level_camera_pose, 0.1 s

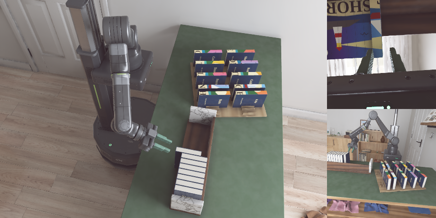R 17 1113 642, 87 45 -19, 20 2 98, 33. Base. Camera 1281, 0 80 60, 100 0 0
R504778410587545481520502598033 B500500500

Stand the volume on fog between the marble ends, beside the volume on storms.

R509770417579559484517503598033
